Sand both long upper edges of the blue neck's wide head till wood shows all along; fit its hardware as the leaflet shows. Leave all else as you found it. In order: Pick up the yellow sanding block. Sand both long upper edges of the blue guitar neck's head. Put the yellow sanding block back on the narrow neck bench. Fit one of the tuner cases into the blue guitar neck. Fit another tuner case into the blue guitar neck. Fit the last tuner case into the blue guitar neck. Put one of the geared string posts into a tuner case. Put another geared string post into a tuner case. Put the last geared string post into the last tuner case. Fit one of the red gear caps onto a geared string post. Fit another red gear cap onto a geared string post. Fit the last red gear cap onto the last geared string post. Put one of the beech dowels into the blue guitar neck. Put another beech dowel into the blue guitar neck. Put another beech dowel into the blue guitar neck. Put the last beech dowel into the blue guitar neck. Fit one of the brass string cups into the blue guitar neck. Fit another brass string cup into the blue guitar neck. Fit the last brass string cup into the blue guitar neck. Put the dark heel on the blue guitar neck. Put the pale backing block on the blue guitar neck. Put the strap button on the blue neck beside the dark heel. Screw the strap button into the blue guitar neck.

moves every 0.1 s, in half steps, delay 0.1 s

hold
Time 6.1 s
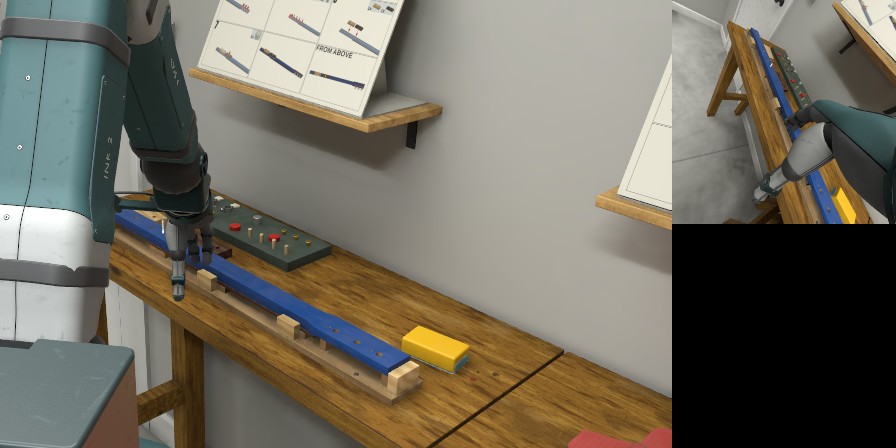C523 R454631502500600500509500600096t515488623i521606624m504606625e450515412

R500496500
R500486500e500486500
R500478500e499478502
R500482500e500480503
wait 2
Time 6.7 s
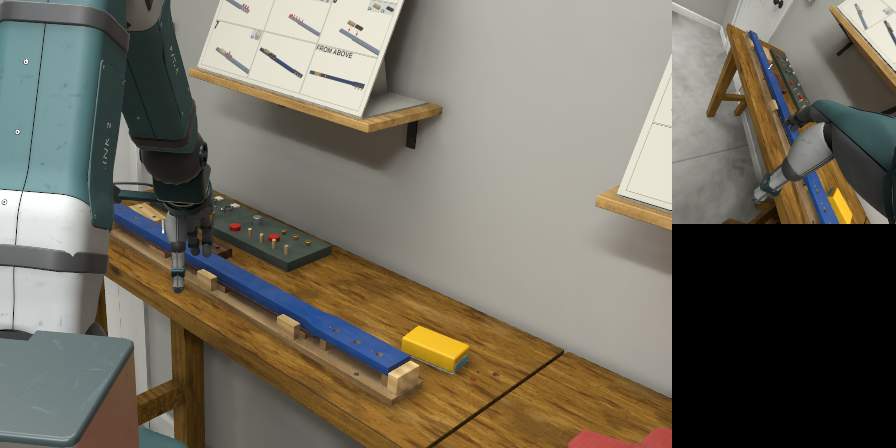C523 R454628502500600500509500600096t515488623i521606624m504606625e450512412

hold
hold
R481498498500496500500t500505501i500495501m500494500
R458496494500490500500t500512501i500488501m500488500
R429494491500484500500i500486501m500488500
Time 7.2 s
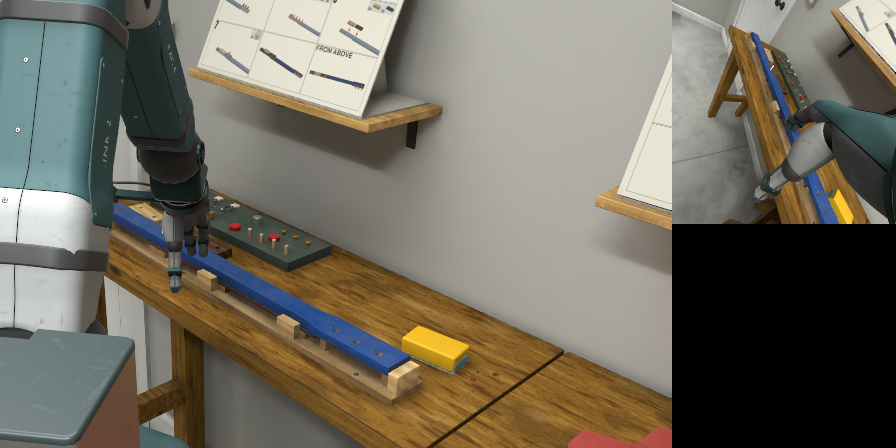C523 R451628501500600500506500600091t515493624i521599626m504601625e449512411

R409494488500480500500t500513500i500489500m500488500
R396494482500476500500t500503500i500499500m500499500
R388492478500474500500t500515500i500492500m500494499
R387492474500474500500t500505500i500498500m500499500
R386492469499474502500t501518499i500489500m500493500
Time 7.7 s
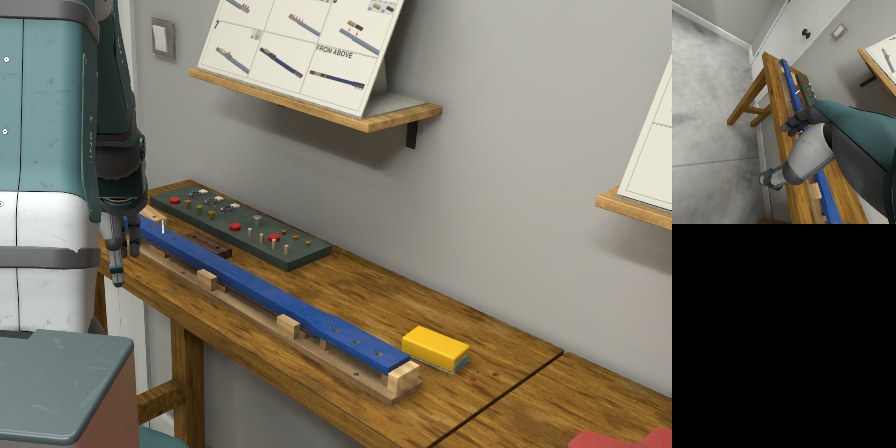C523 R423626496501600500483500598062t515510624i521586626m504590625e443510408

R388492463499474502500t500497500i500500499m500497501
R391492457499474502500i500501500
R393492451499474502500
R394492447500474503500
R395492442500474503500
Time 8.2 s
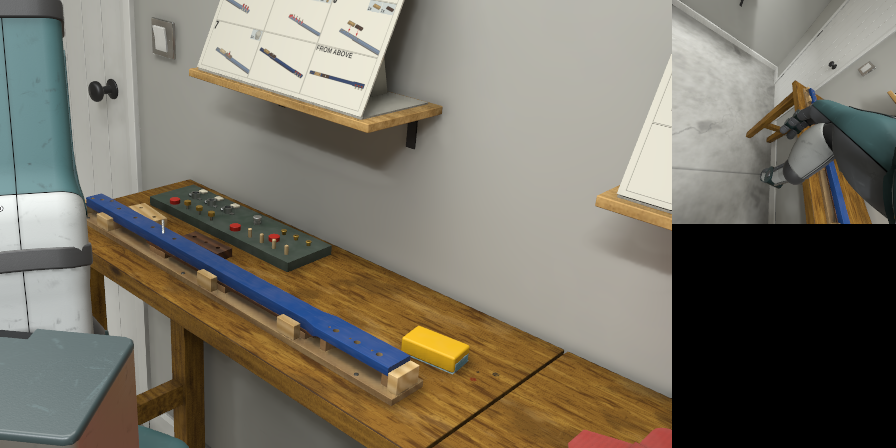C523 R398624485500600501461500592064t515508625i521587626m504587626e437509403

R399494438499474502500
R401494435499474502500
R405492430499472502500
R406490426500472500500
R410492421499472502500
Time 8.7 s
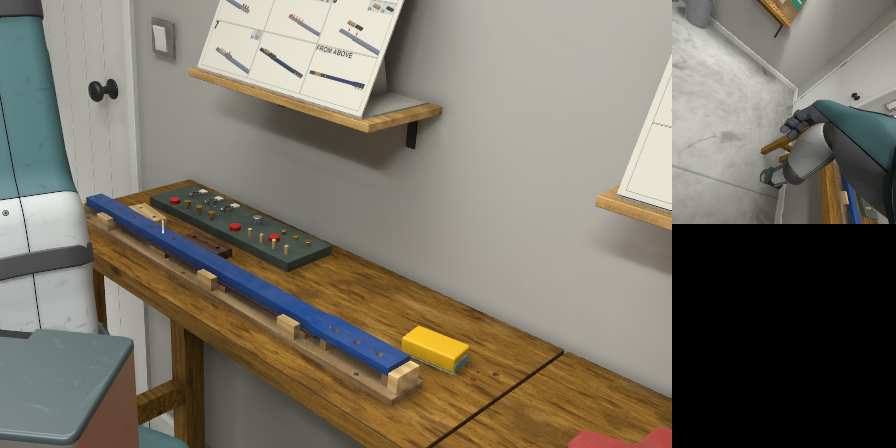C523 R375622468501600501440500580064t515507625i521587626m504587626e432508397

R414492419499474502500
R415492418499474502500
R418492414499472502500
R421492410499472502500
R425492405499472502500
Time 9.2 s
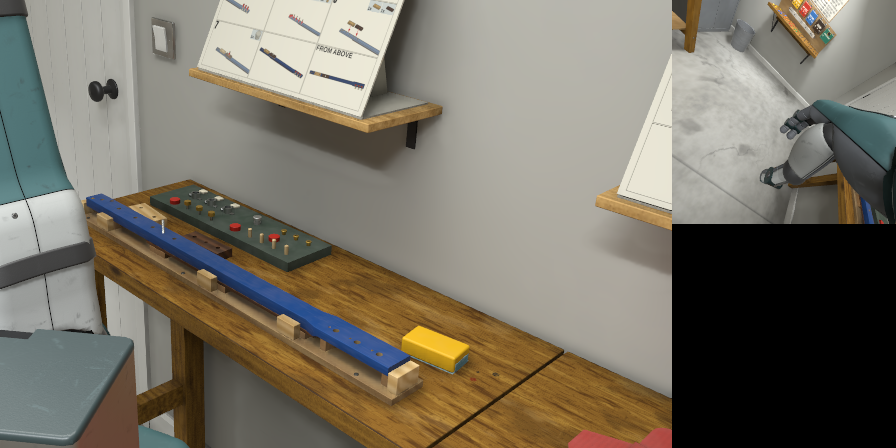C523 R357620450500600501424500565064t515507625i521587626m504587626e429507391

R429492403499472502500
R436492404499474502500
R444494410497476500500
R457496429497482500500
R469496449499488502500
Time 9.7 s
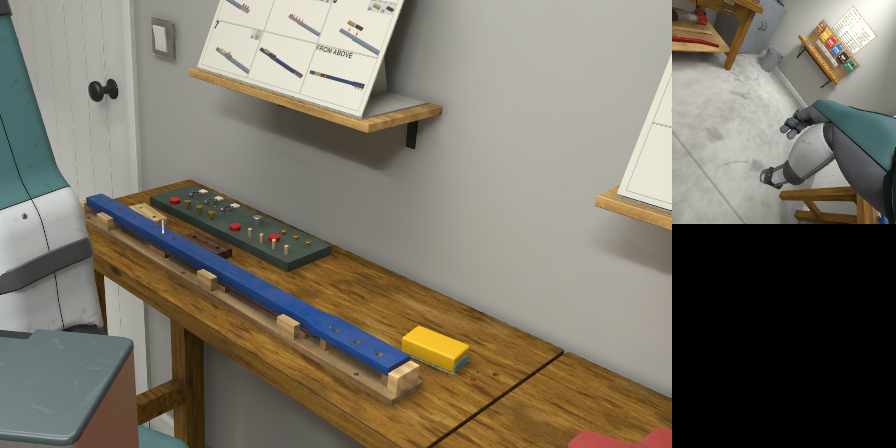C523 R342619428500600500412500547064t515507625i521587626m504587626e427507387

R483498470499494502500
hold
hold
hold
hold
hold
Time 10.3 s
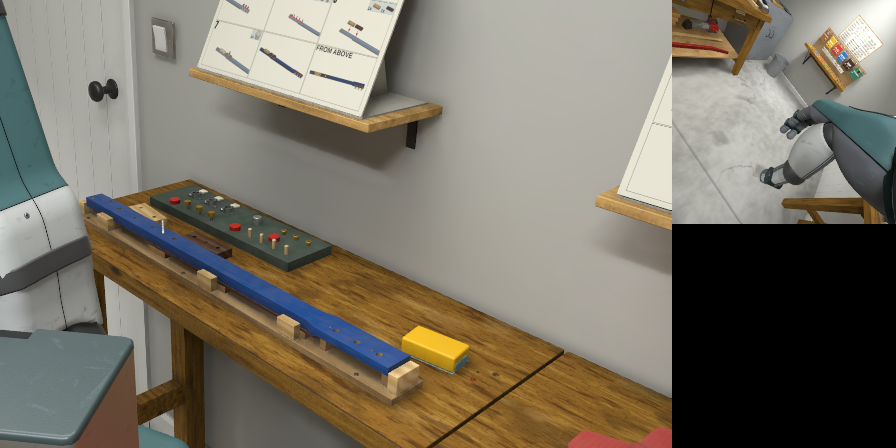C523 R341618425500600500411500546064t515507625i521587626m504587626e427507386

B500500499
B500500496
B500500491
B500500486
B499500481
B499500476
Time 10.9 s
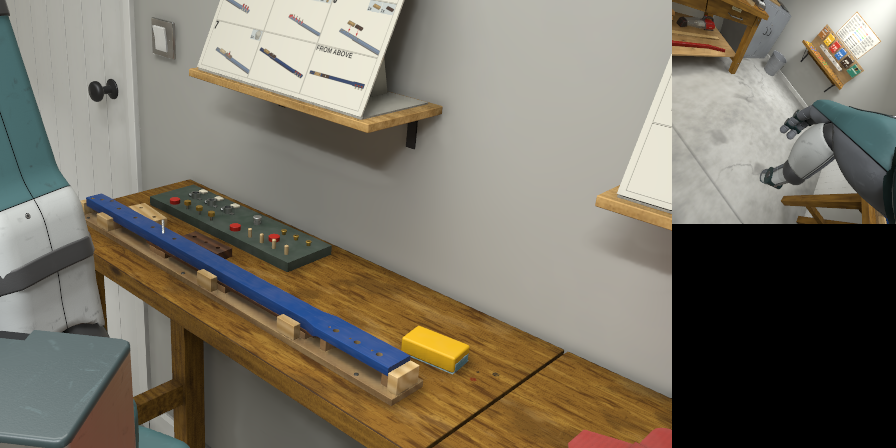C523 R344619430500600500413500549064t515507625i521587626m504587626e428507387

B499500471
R502498501 B500500466
B500500462
B499500458
B499500453
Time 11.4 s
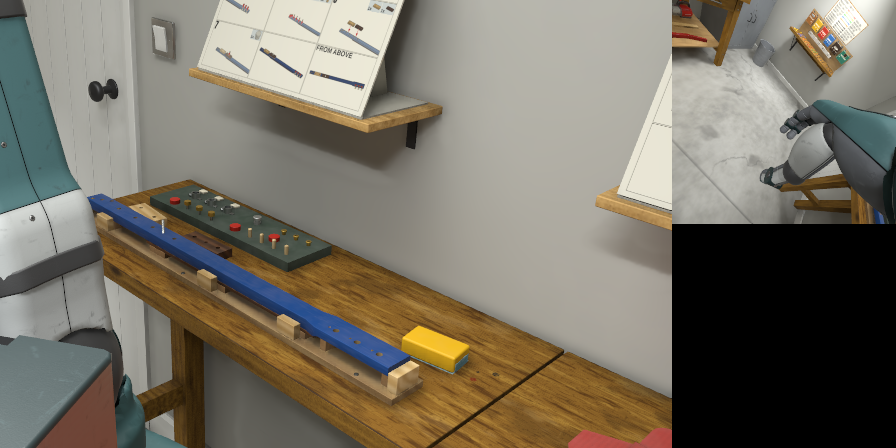C523 R352618441500600500419500559064t515507625i521587626m504587626e431507388

R500500500 B499500449
B499500445
B498500441
B498500437
B499500434
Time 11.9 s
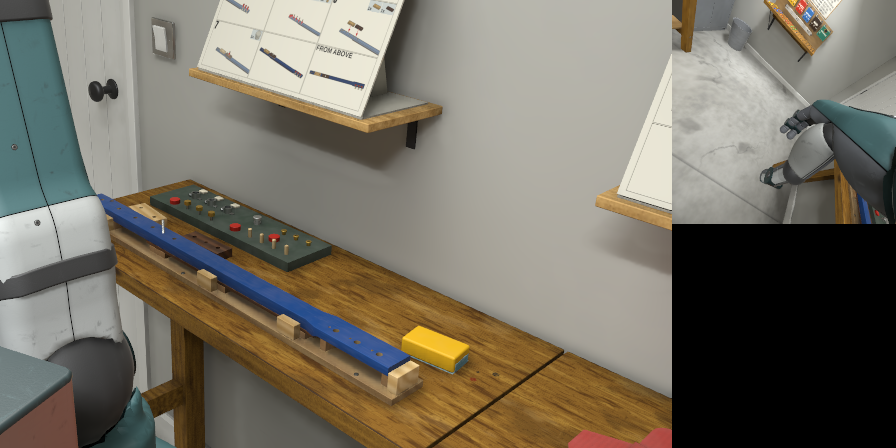C523 R372618459500600500434500576064t515507625i521587626m504587626e437507390

R502500501 B499500431
B499500427
B498500424
B498500421
B498500419
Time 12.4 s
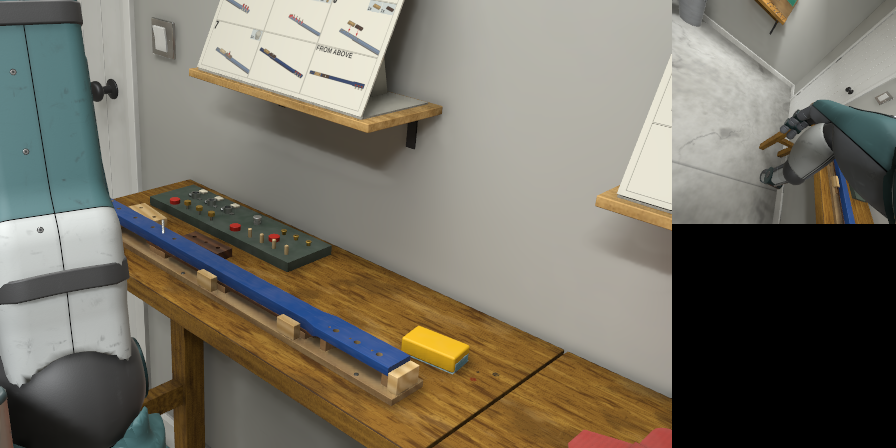C523 R397618473500600500454500589064t515507625i521587626m504587626e444507391

R502500500 B498500416
B498500415
B498500413
B499500411
B498500409
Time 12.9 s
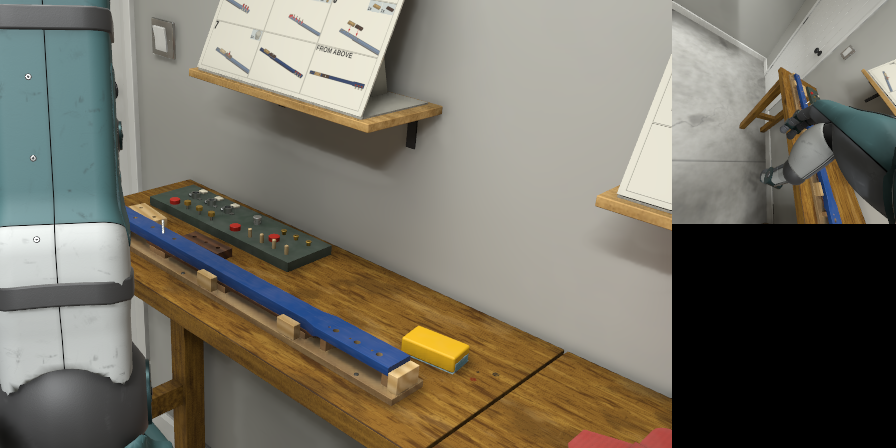C523 R433618481500600500483500599064t515507625i521587626m504587626e453507389

B498500408
B498500407
B498500407
B498500407
B498500407
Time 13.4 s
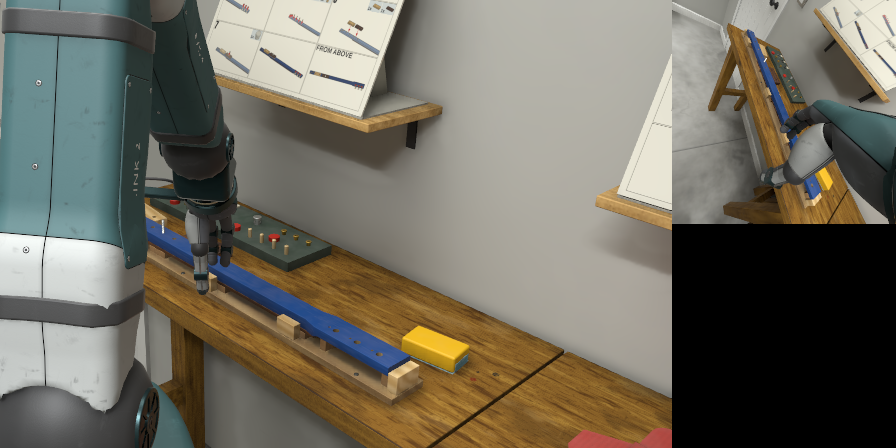C523 R473618478500600500516500599064t515507625i521587626m504587626e462507384

B498500407
B498500408
B498500408
B498500409
B498500410
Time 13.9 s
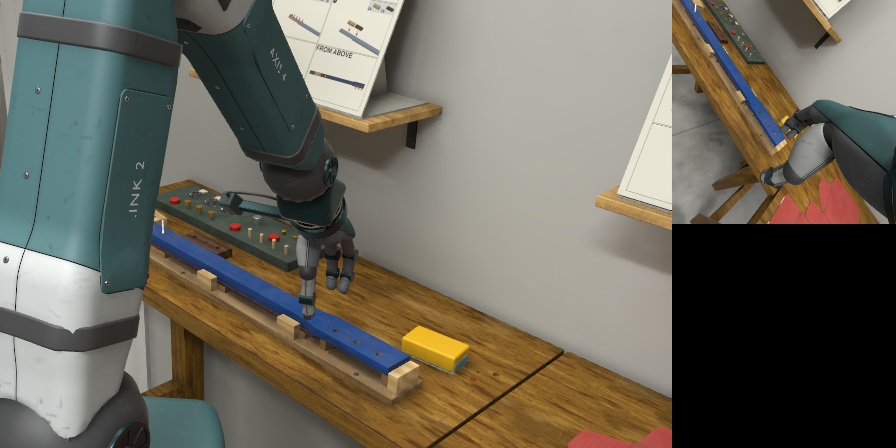C523 R512618460500600500550500587064t515507625i521587626m504587626e468507377

B498500412
B498500414
B498500416
B498500418
B498500421
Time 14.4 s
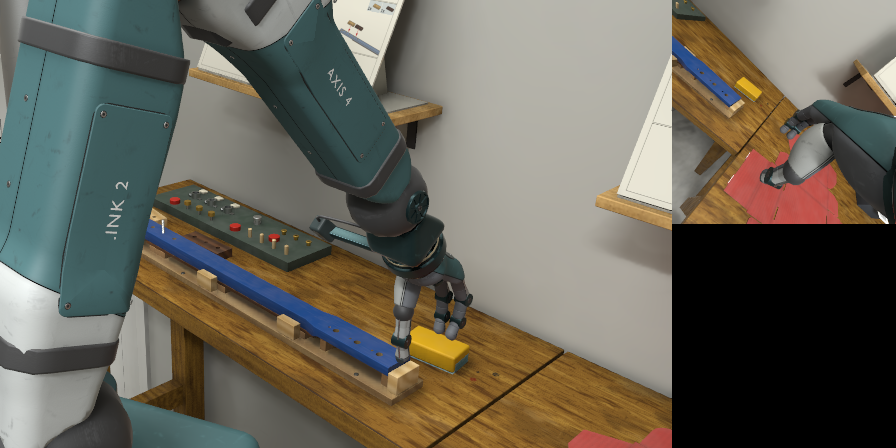C523 R536618438500600500571500570064t515507625i521587626m504587626e472507368

B498500424
B499500427
B499500430
B498500433
B498500437
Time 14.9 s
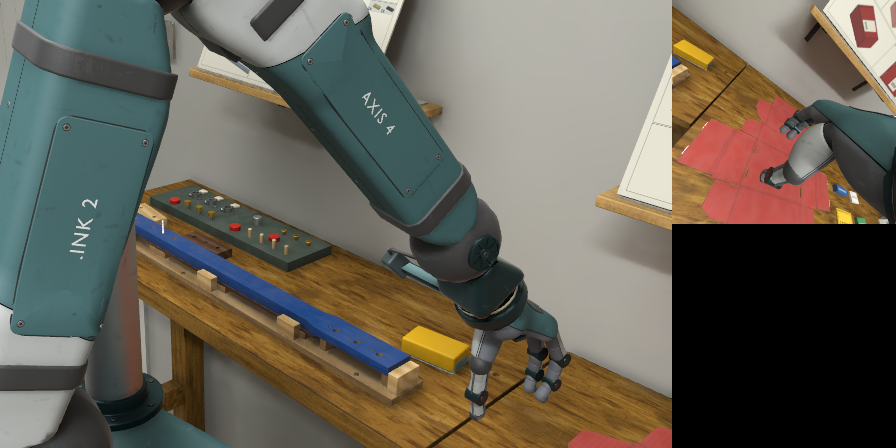C523 R554618409500600500588500548064t515507625i521587626m504587626e473507361

B499500440
R500500500 B499500444
B499500449
B499500453
B499500457
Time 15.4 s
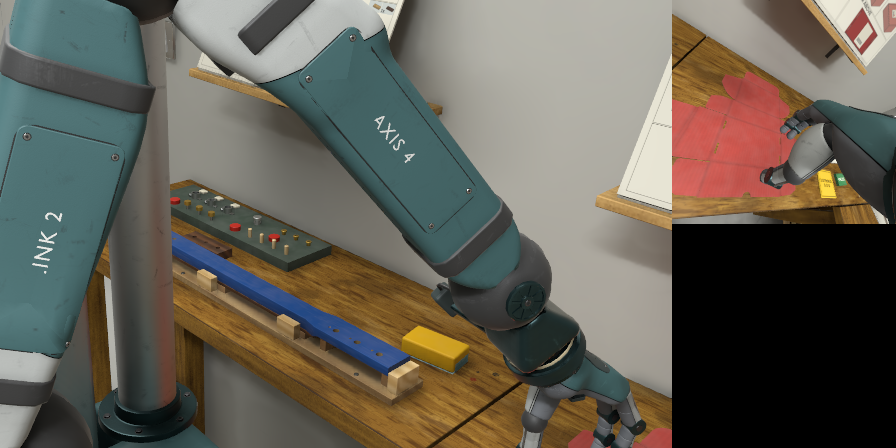C523 R561618387500600500595500531064t515507625i521587626m504587626e472507355

B499500461
R500500500 B499500466
B499500471
B499500476
B499500481
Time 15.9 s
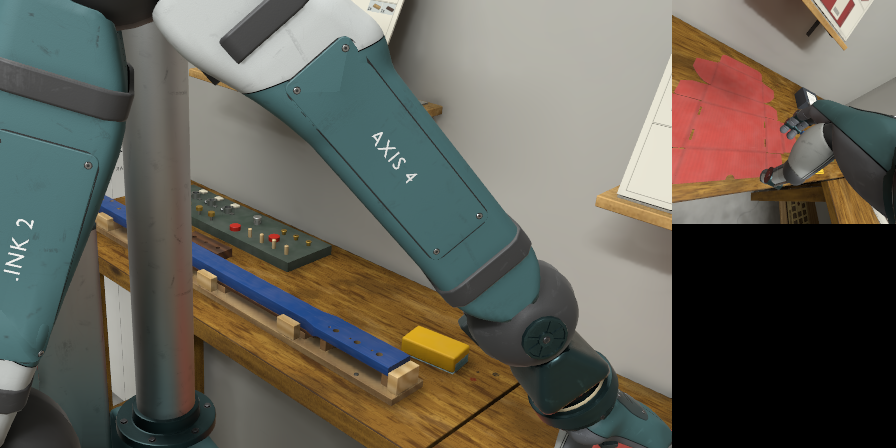C523 R563618375500600500598500521064t515507625i521587626m504587626e471507352

B500500485
R500498502 B500500490
B500500495
B495500495
R498500500 B486500487
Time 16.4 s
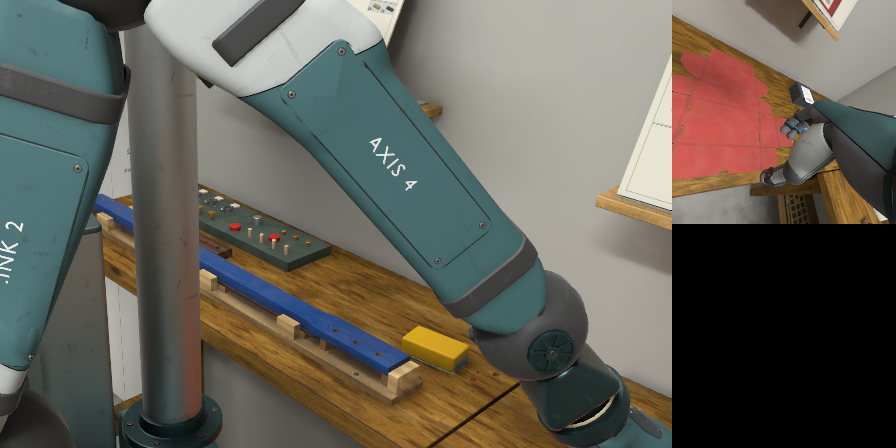C523 R563618372500600500598500517064t515507625i521587626m504587626e471507351

B472501474
B459501461
R498500501 B448502452
B440503444
R499500498 B435504438
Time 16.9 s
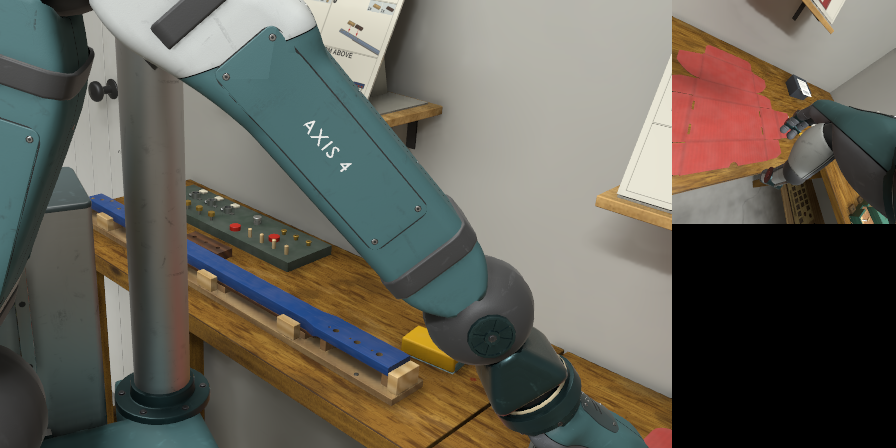C523 R553618373500600500600500504064t515507625i521587626m504587626e459507366

B433504438
B434504440
B437503444
B444503450
B455502458
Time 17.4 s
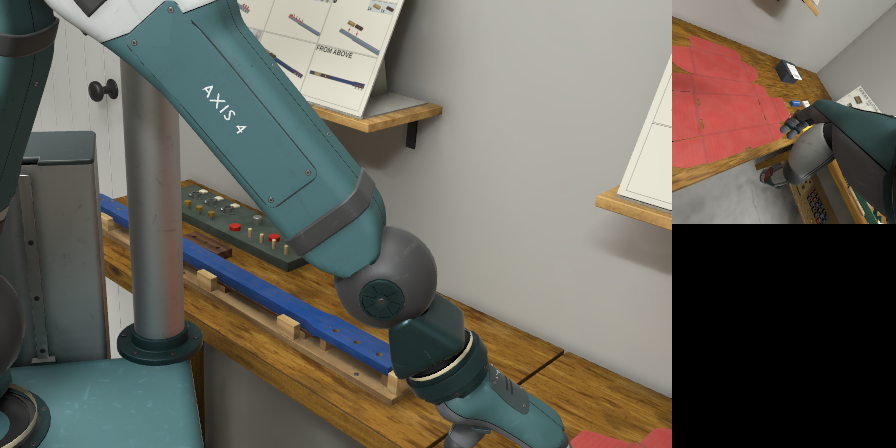C523 R539618379500600500599500483064t515507625i521587626m504587626e445507391

R501500497 B467501469
B480501483
R503500500 B492501495
B499501509
B501501524
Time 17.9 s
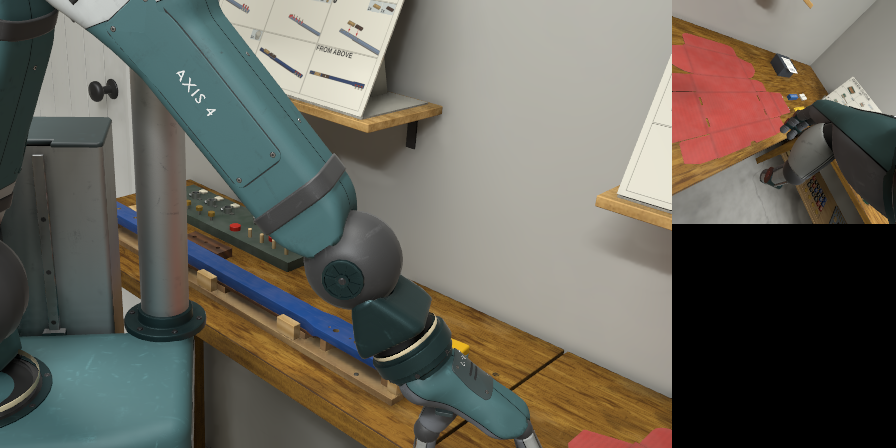C523 R536618382500600500597500478064t515507625i521587626m504587626e443507399

B501500538
R498500504 B500500551
R499500503500498500500 B500500562
B500500570
B500500576
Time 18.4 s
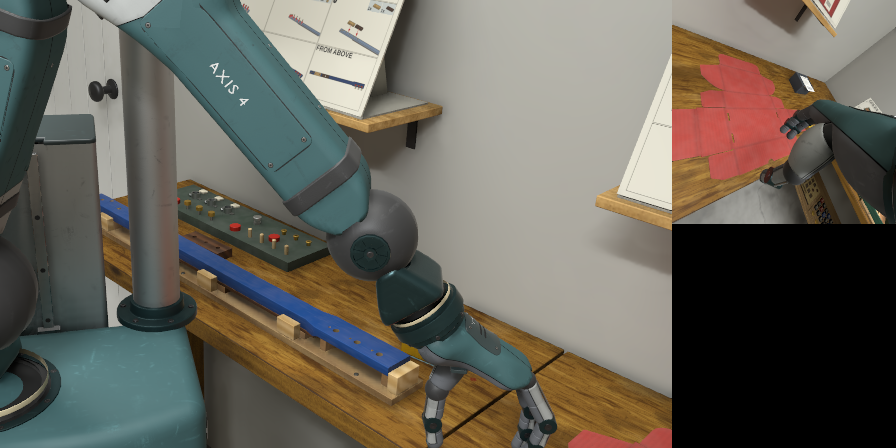C523 R541618404500600500600500497064t515507625i521587626m504587626e446507404

R500500500500500500500 B500500579
B500500580
B500500578
B500500574
B500501567
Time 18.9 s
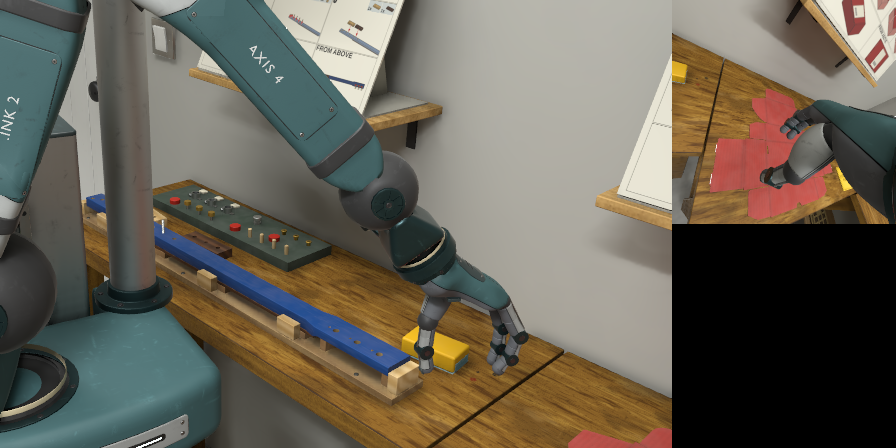C523 R539618442500600500596500527064t515507625i521587626m504587626e449507412

B500501558
B500501547
R500500498 B500501533
B500501518
hold
